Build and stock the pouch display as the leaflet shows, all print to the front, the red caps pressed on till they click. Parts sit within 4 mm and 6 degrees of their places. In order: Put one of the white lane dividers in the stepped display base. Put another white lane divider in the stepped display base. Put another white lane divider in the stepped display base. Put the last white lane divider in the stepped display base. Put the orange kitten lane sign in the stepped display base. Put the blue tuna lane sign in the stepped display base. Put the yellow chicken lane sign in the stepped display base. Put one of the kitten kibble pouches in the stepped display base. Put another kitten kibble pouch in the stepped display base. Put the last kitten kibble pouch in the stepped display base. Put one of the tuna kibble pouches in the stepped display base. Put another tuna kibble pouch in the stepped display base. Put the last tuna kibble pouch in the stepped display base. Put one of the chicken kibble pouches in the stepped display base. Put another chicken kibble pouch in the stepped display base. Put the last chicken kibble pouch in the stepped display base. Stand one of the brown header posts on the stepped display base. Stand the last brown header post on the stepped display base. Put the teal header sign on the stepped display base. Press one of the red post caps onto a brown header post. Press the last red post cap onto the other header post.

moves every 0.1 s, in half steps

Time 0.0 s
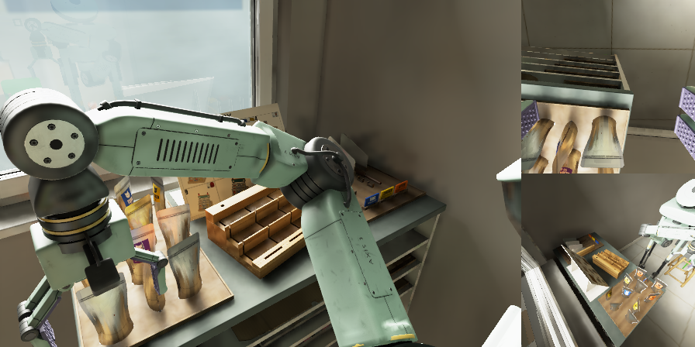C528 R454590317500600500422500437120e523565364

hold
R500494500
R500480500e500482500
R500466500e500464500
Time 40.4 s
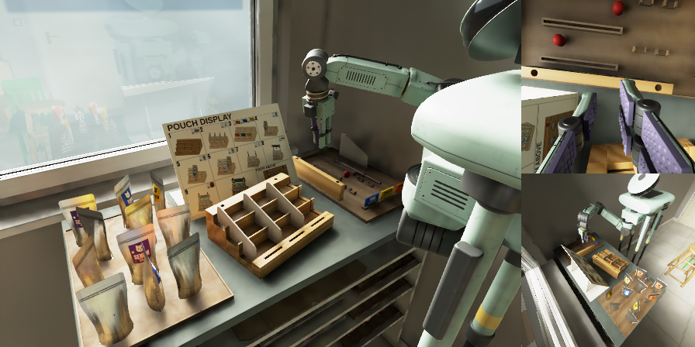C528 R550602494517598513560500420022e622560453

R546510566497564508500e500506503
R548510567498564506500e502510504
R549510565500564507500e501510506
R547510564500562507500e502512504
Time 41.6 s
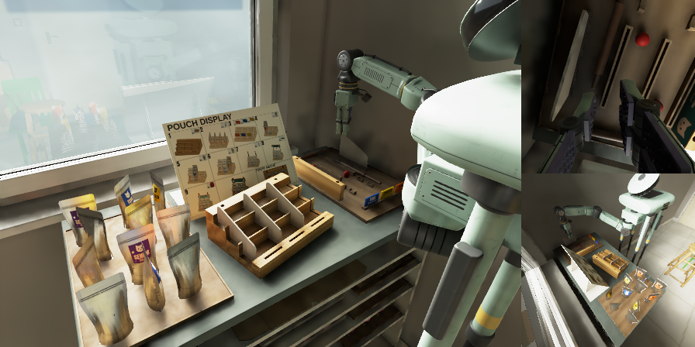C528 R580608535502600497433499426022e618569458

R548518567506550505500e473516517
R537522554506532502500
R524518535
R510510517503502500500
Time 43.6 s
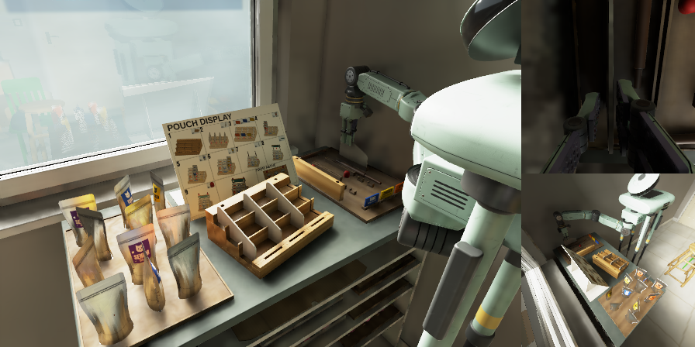C528 R588623546500600500417500444012e617577462

hold
hold
hold
hold
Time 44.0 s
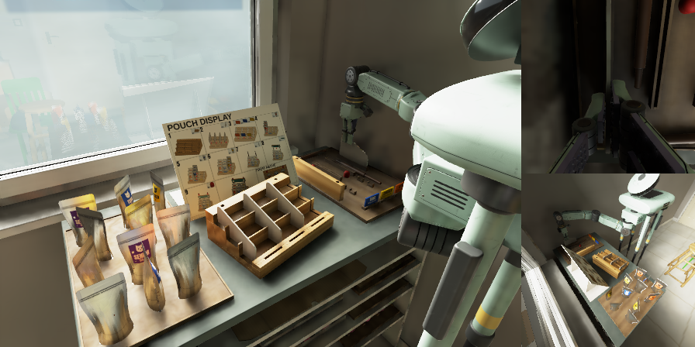C528 R588623546500600500417500444003e617577462

hold
hold
hold
R500490500
R500480500
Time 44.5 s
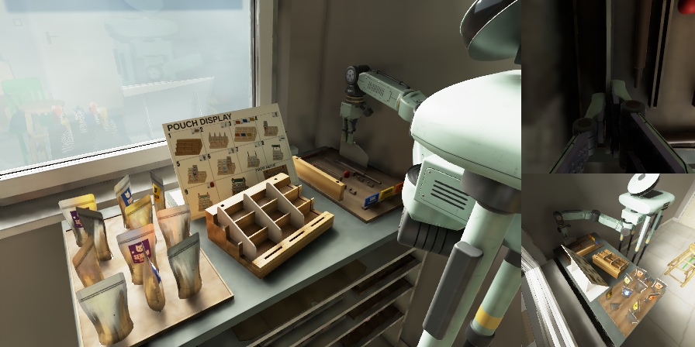C528 R588622546500600500417500444003e617577462

R500466500e486480499
R496456495e486472495
R478452469
R456454438500496500500
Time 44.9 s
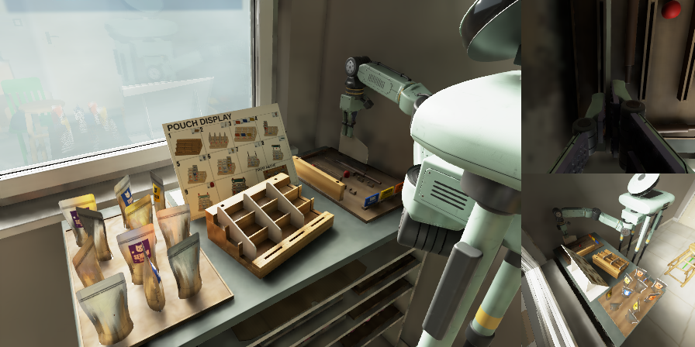C528 R585613542500600501417501444003e616572461

R441460415500494500500
R434466407498494499500e540466465
R432472406497494500500e528464468
R434474407497492500500e520468473
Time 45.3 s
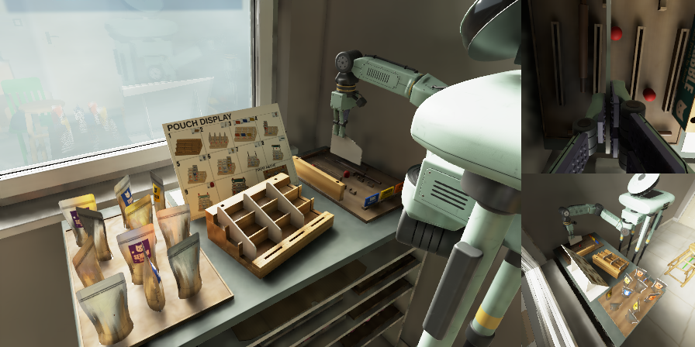C528 R572607523501600501420501440003e625565454

R433474405496492502500e519486481
R431476405497494500500e513500492
R429476404499494502500e506496495
R431478405499494502500e500486493
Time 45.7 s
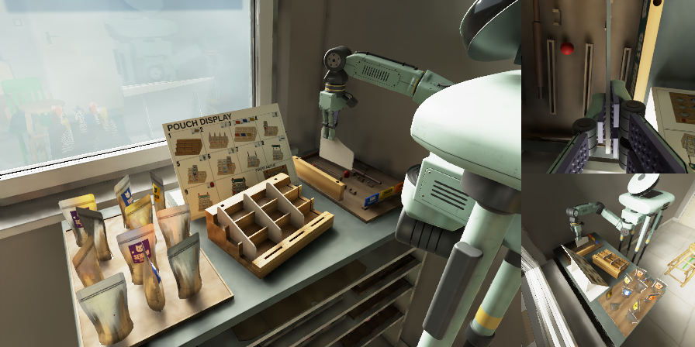C528 R558602504501600501423501437003e628562451

R432478406497494500500
R431478405497492500500e487502508
R431478405499492502500e482504511
R431480405499492502500e477494508
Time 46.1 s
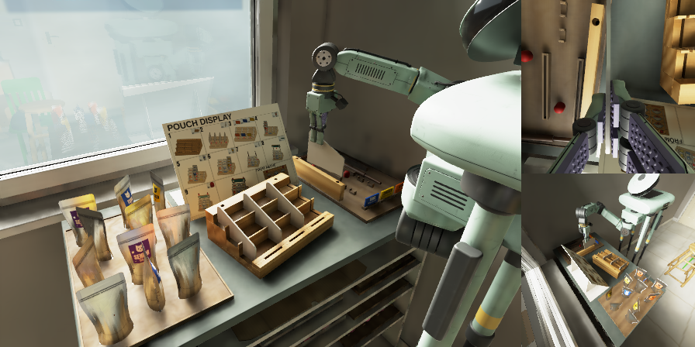C528 R545598485500600501426501433003e626561451

R431482405497494500500e470484508
R431484405497494500500e460500521
R438490412499494502500e459506522
R445496423e462498515
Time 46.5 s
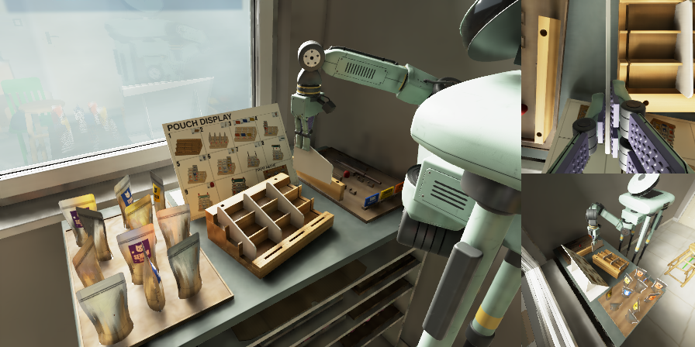C528 R532595466500600501429501430003e618560454

R463508449
R482518474
R495516494
hold
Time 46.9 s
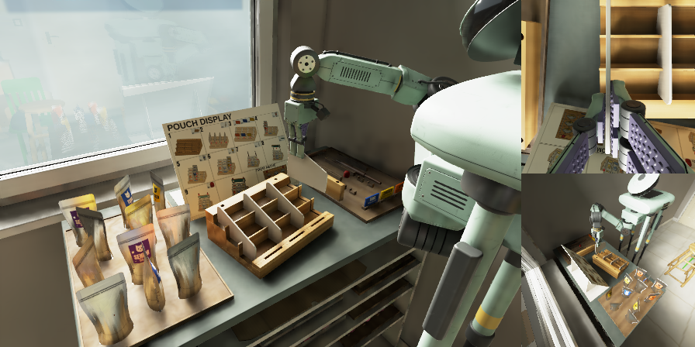C528 R528598461500600500429500430003e615559455

R500500500
hold
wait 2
R501504498
R501508498
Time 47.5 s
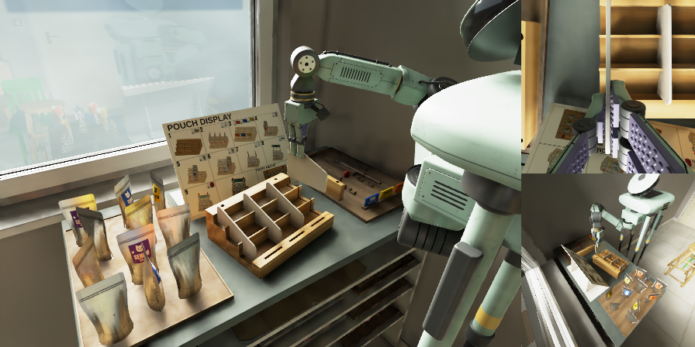C528 R528598461500600500429500430003e616560455

R501514498498498499500
R500518500
R499530502
R499542502
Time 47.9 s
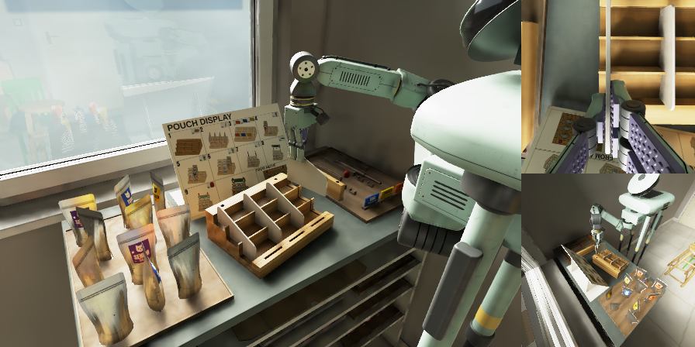C528 R528602461500600500430500429003e616562456

R499550502e508516506
R499548502
R499550502
R499550502
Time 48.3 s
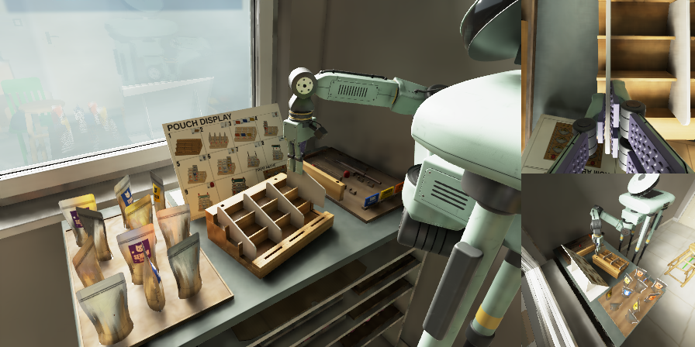C528 R528612461500600499430500429003e617566458

R500546500
R500540500
R500530500e504506501
R500518500e503502500
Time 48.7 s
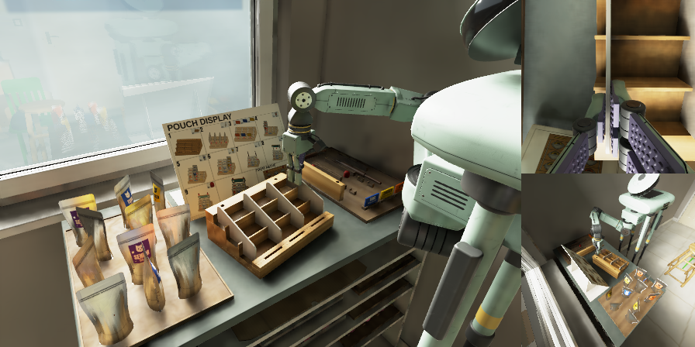C528 R528621461500600499430500429003e617569459

R501508498
hold
R500500500
hold
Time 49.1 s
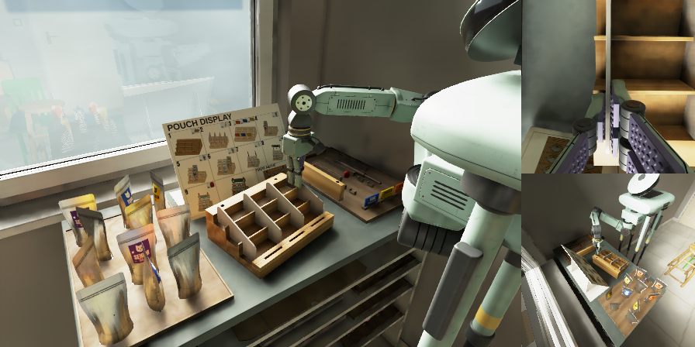C528 R528622461500600500429500429003e618569459

R500500500500500500516
R500500500
hold
hold
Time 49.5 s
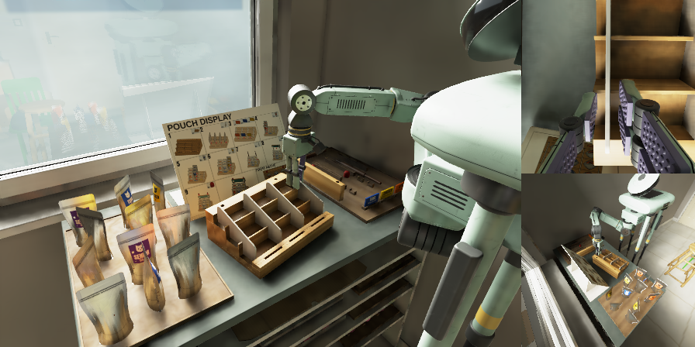C528 R528622461500600500429500429022e618569459

hold
hold
R500496500
R500480500
R500458500
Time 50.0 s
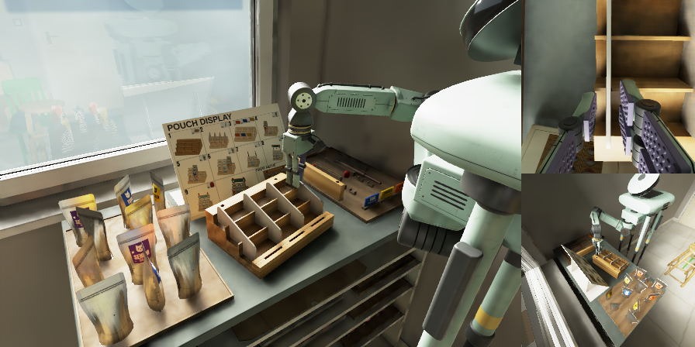C528 R528621461500600500430500429022e618569459

R500430500500490500500
R506412502500480500500e494470488
R528416506500470500500e513480485
R557436514500464500497e536500484
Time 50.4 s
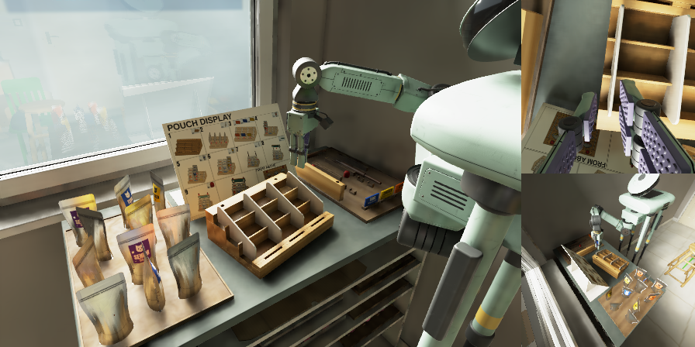C528 R531603462500600500441500419022e618564457

R584474521500460500500e561528485
R600506526500458500500e580544479
R606526525501458498500e590534462
R606530525501458498500e590514444
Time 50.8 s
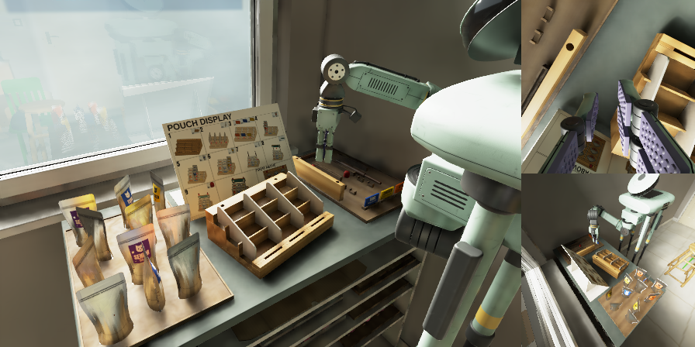C528 R551604467499600500467500405019e633571452

R604532524500458497500e586508436
R601532524498460499500e578506433
R603534525500458500500e573516434
R601530524501460498500e565514434
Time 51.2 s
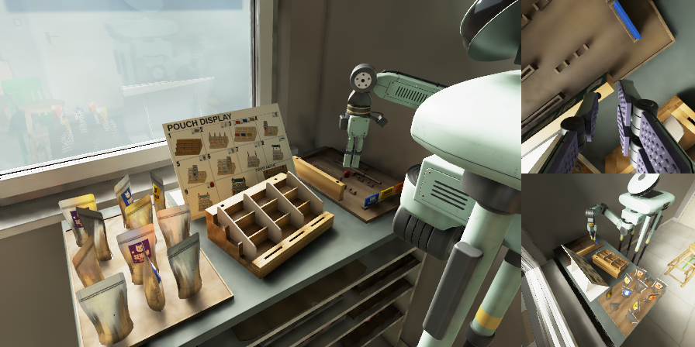C528 R572611472499600500496500400019e650573438

R601530524501460498500e558508431
R604532524501458498500e551506430
R606532525501458498500e545506431
R603532525500458500500e539510437
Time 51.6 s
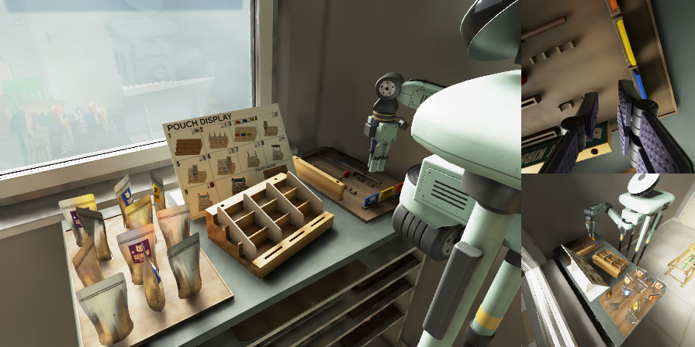C528 R593617477500600500525500403019e662576424

R601532524500458500500e534520446
R602532523501460498500e529512447
R597536523501464498500e523512455
R586538521501470498500e519524467
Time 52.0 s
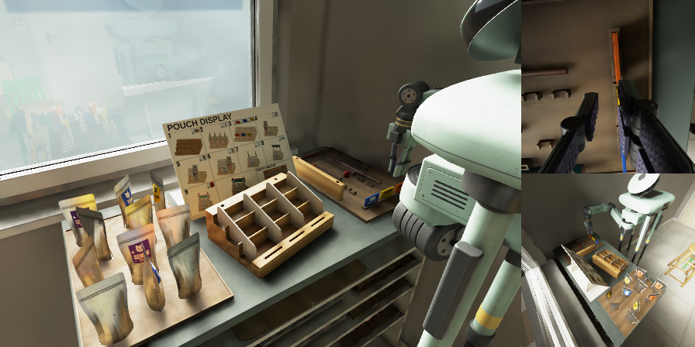C528 R611623482499600500547500412019e668579414

R559536514501480498500e514528481
R531528508501492498500
R512514504
hold
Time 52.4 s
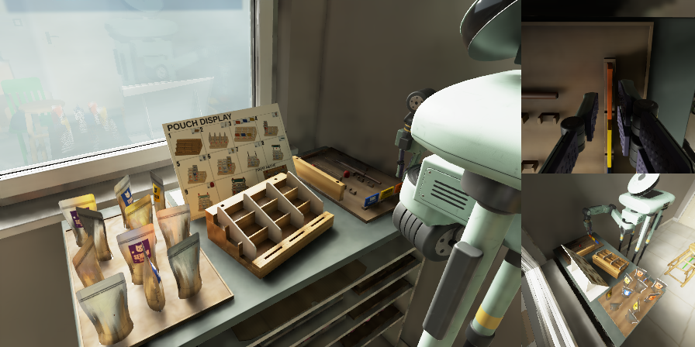C528 R620629484500600500555500417019e670583411

hold
hold
R498512499498498499500
R498522496
R498534496
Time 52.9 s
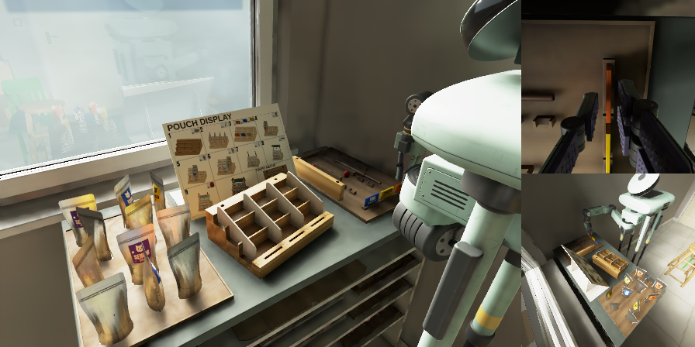C528 R619632484500600500556499417019e670584411

R500538497
R500534500e504516498
R500524500e502506497
R500510500
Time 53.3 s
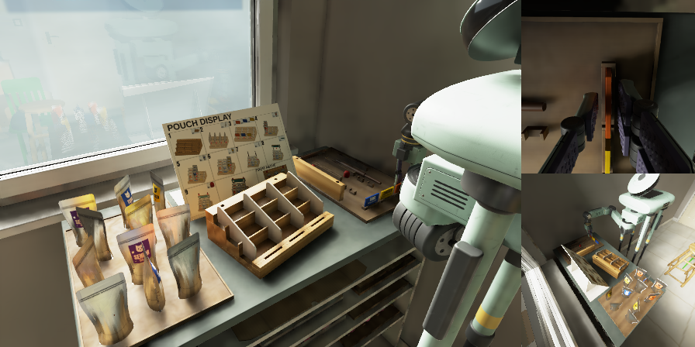C528 R619638483500600500556499417019e671587411

hold
hold
R500500500500500500481
hold
hold
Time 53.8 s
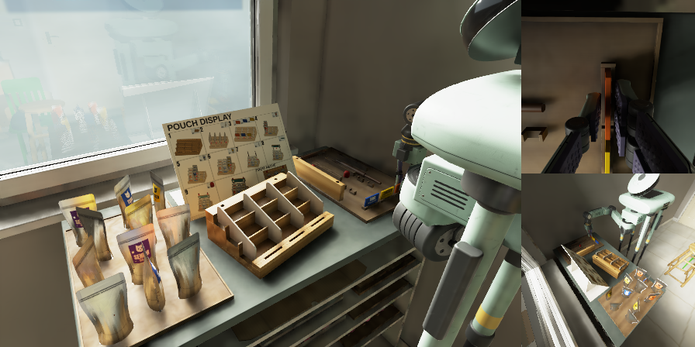C528 R619638483500600500556499417009e671587411

hold
hold
hold
hold
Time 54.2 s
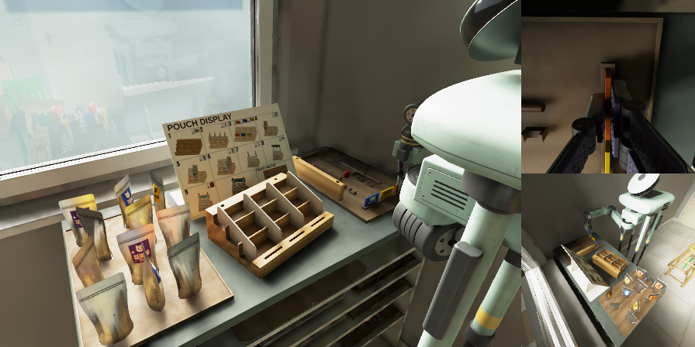C528 R619638483500600500556499417004e671587411

hold
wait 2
R500494500
R500486500
R500474500
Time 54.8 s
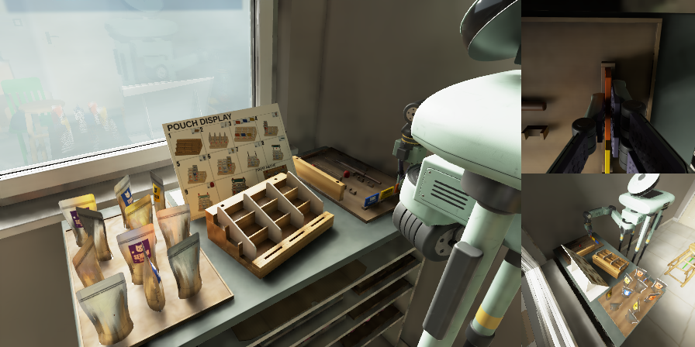C528 R619637483500600500556500417004e671587411

R500460500
R498434499e493466500
R490414493500498500500e489456502
R464420474500496500500e488454499
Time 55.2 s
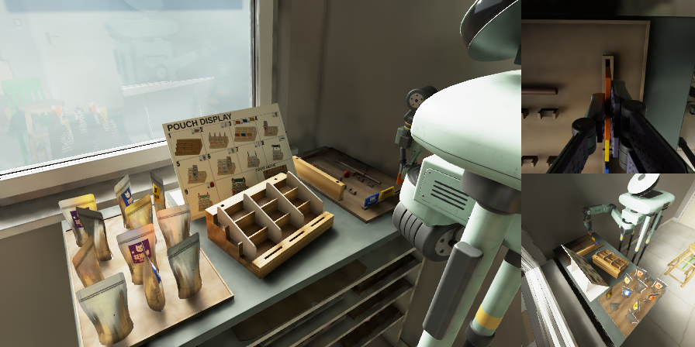C528 R619625483500600500556500417004e670581411

R435444453500496500500e490464500
R416472439500496500500e492472501
R408492433499494502500e491480506
R407504430e489482512
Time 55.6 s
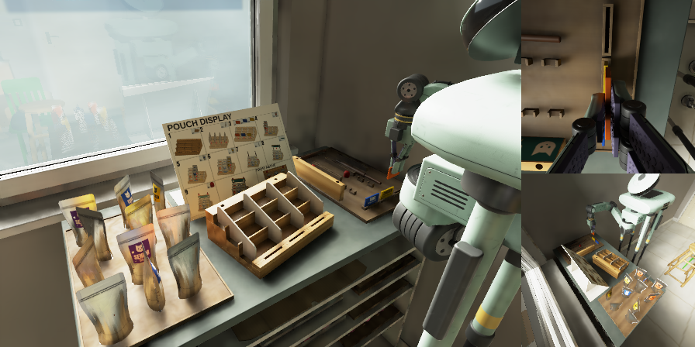C528 R604617472501600501559500419004e668574411

R406506429499496502500e483480520
R405506431499496502500e481476526
R405506431499494502500e476474532
R405506431499494502500e470470538
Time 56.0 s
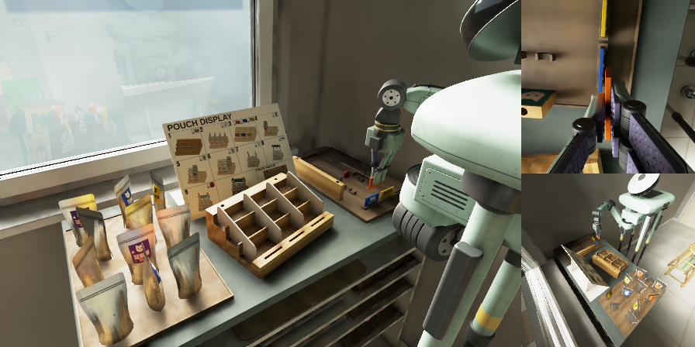C528 R585618457501600501561500421004e664569416

R407506430499494502500e464486556
R406506429e457496573
R406506432499496502500e449504587
R403508429499496502500e432502597
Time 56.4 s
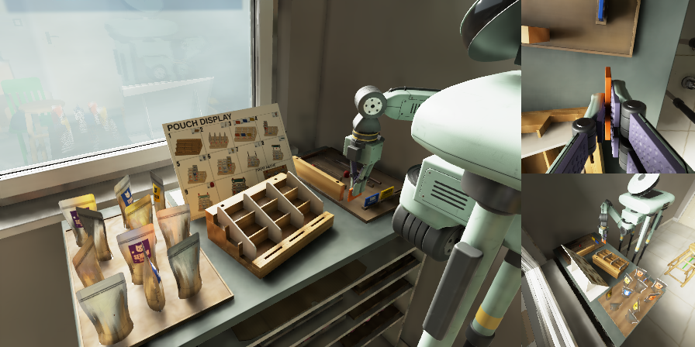C528 R566619443501600501564500423004e654566429

R406506432499494502500e418506599
R406506429e400508603
R406506429499496502500e386504595
R405506431499496502500e374502589
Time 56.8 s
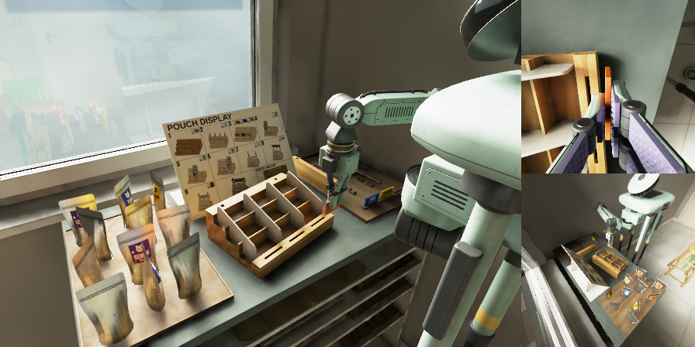C528 R547620428501600501566500425004e634566449

R405506431499494502500e360508581
R405506431498494503500e353510566
R406506429499496502500e346510551
R406506432499496502500e341518538
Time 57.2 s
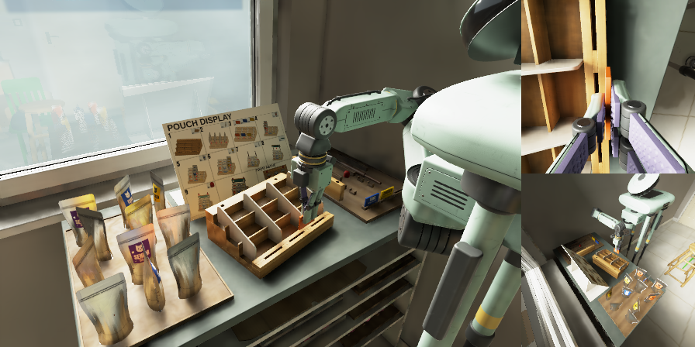C528 R531621416501600501569500427004e604567462

R407510430499496502500e345518523
R414516438499496502500e368506505
R427522447e388512498
R456528468e428534504
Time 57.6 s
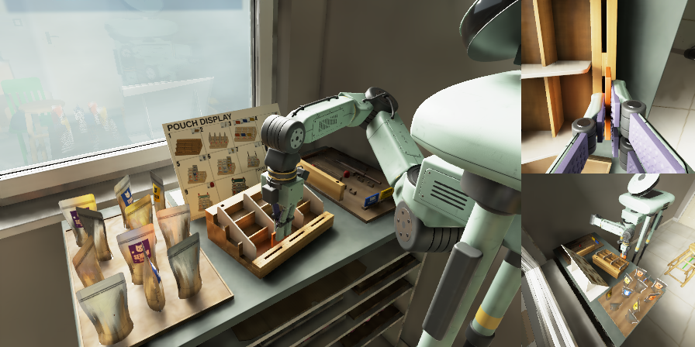C528 R512624401501600501570500429004e576569464

R481530486e464536508
R494520498e490524507
hold
hold
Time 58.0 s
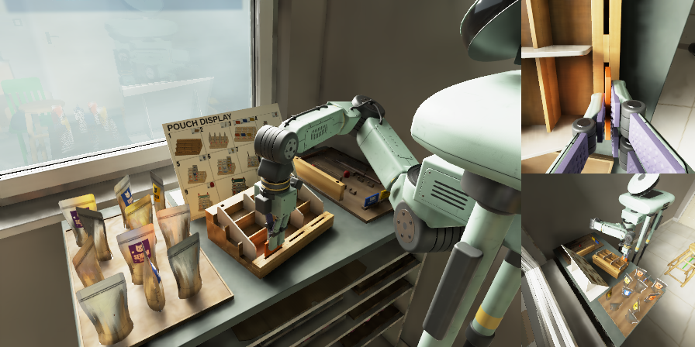C528 R509628399500600500570500429004e571574465

hold
R500506503
R500512503
R499518502
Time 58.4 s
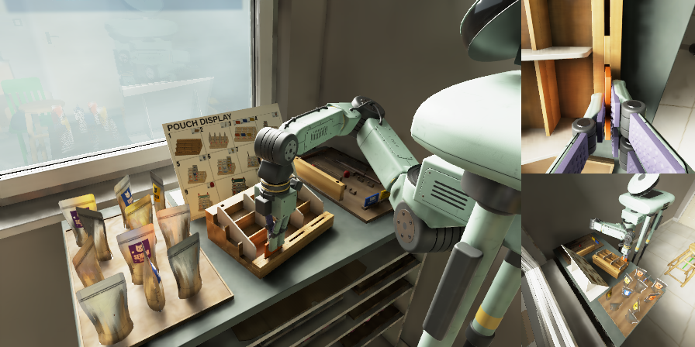C528 R509630400500600500570500429004e571574465

R499518502
R500518500
R500522500
hold
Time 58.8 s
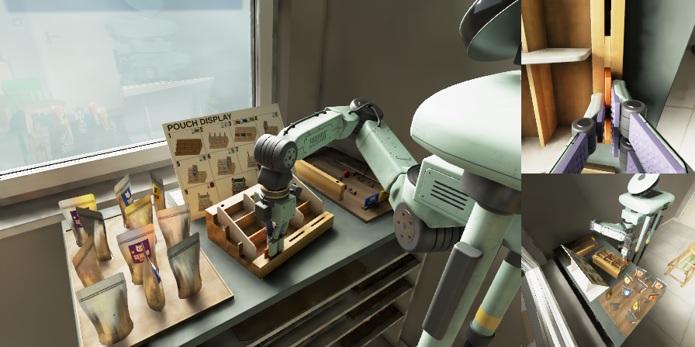C528 R509633400500600500571500429004e571576466

hold
R500502500500500500514
hold
hold
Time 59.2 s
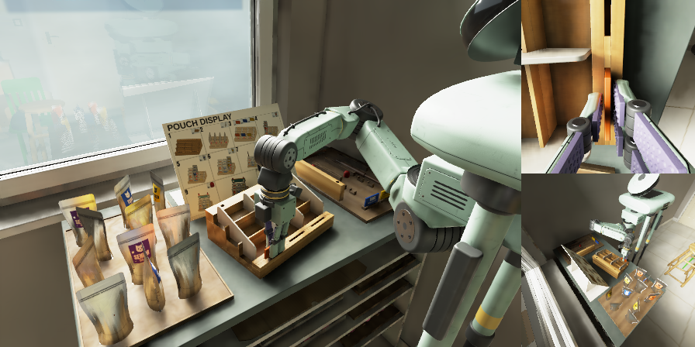C528 R509634400500600500570500429014e571576466

hold
hold
hold
R500496500
R500482500
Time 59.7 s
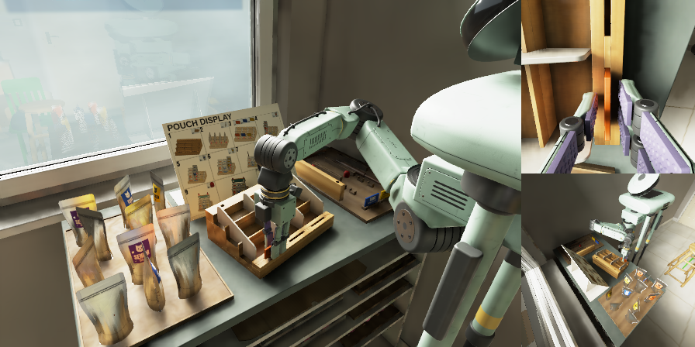C528 R509633400500600500571500429020e571576466

R500462503
R513436512500502500500e527474497
R531422525500504500500e550474499
R557432544500504500500e585488505
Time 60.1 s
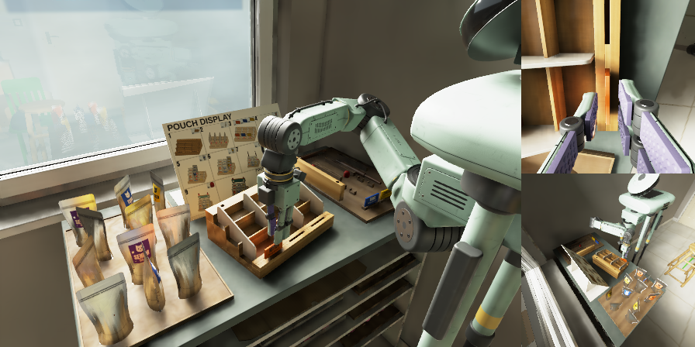C528 R512622402500600500570500428020e576572465

R577452561500506500500
R590474570500506500500e627528506
R595488574498506499500e644518489
R595500574500506497500e657500468
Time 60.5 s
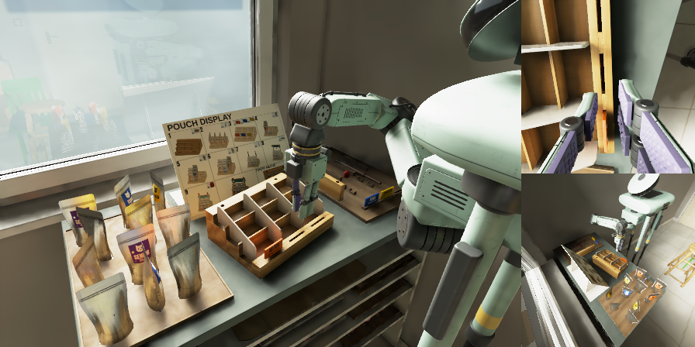C528 R526615414499600500567501426020e601576466

R596508575501508498500e660498451
R596514572501508498500e649502438
R591516572501506498500e639504428
R595518574501506498500e630506417
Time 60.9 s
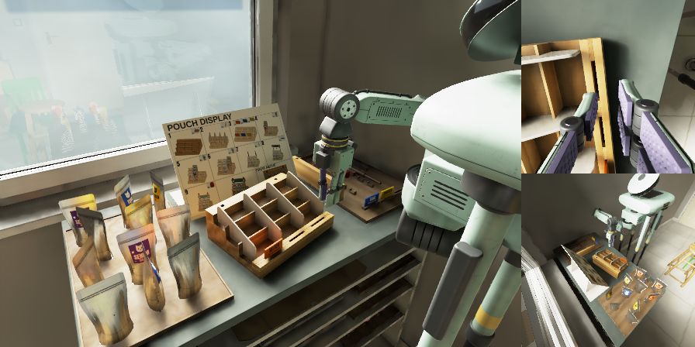C528 R545617429499600500563500423020e633576454

R591520572501506498500e615504410
R595522574501508498500e602514411
R591520572501506498500e584508412
R591522572501506498500e570510417
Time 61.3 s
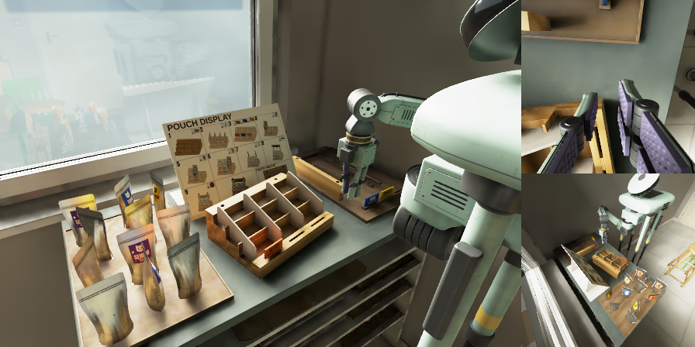C528 R566621446499600500559500420020e654579436

R590524570501506498500e557498418
R587526568501506498500e545506431
R582528564501506498500e535518449
R559526548
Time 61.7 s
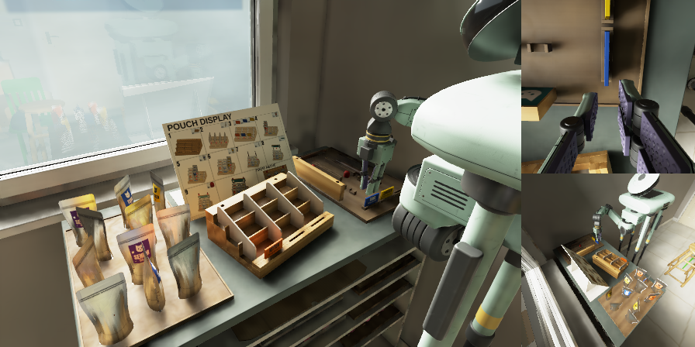C528 R584626459500600499556500417020e664581423

R538522530
R515514513
hold
hold
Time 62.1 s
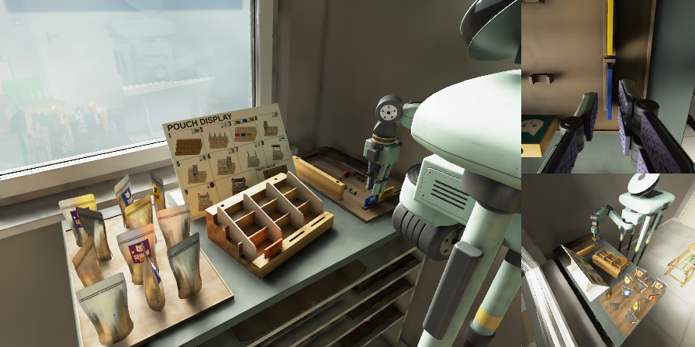C528 R589629464500600500556500417020e666585421

hold
R500510497
R499520494
R498532496
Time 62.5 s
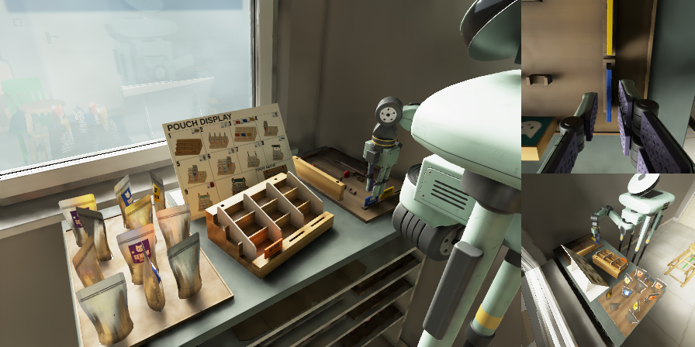C528 R589631463500600500556500417020e667586421

R498536499
R500532500e505512496
R500524500
hold
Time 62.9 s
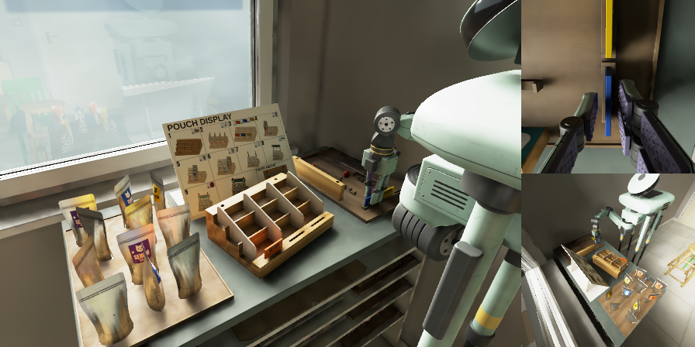C528 R588638463500600500556500417020e667588420

R500504500
hold
R500500500502500501480
R500500500
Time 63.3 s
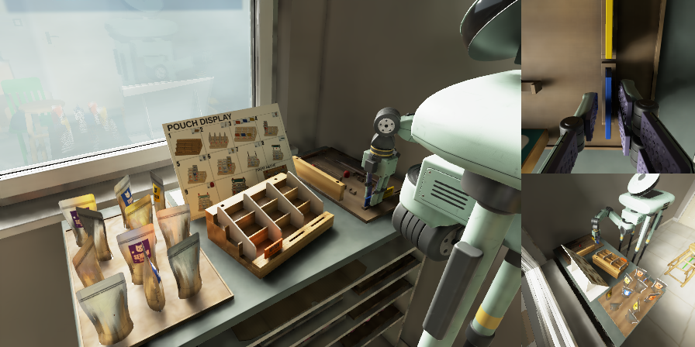C528 R588638463500600501556501417019e667589420

R500500500500500500500
hold
hold
hold
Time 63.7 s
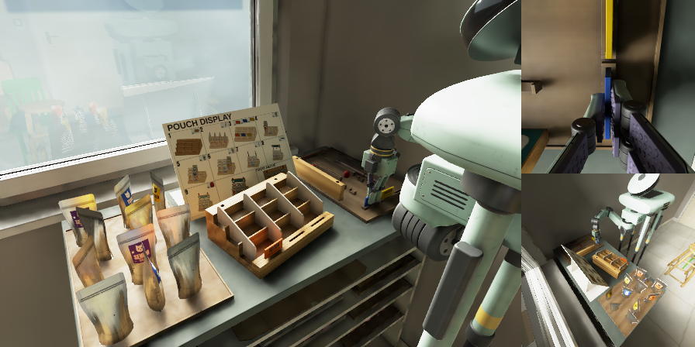C528 R588638463500600500556500417004e667589420

hold
hold
hold
hold
R500494500
